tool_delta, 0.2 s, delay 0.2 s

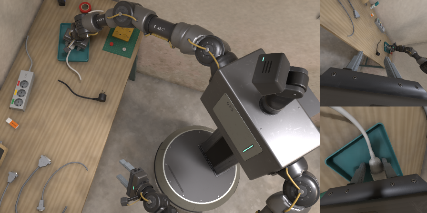R -269 1590 858, -30 95 12, -91 -32 27, 48. L -6 1378 216, -61 49 62, 12 -72 69, 62. Camera 1617, 10 94 33, 99 -10 0

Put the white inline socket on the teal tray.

R500499497500500500500 L500500500
